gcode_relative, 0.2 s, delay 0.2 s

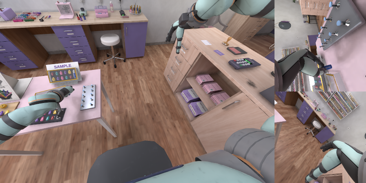R 500 -267 322, 0 0 -100, 100 0 0, 81, tips 13 -10 103, 18 89 104, 3 90 105. L 545 306 58, 50 50 -71, -70 71 0, 0, tips 13 -30 105, 14 -49 106, 5 -37 58. Base. Camera 150 -18 530, 55 -16 -82, -23 -97 4

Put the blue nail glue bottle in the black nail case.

T1 G91 G1 X-0.3 Y0.4 Z0.2
T2 G91 G1 X-18.0 Y7.3 Z1.3 A-5.8 B7.5 C-8.1 S0.0
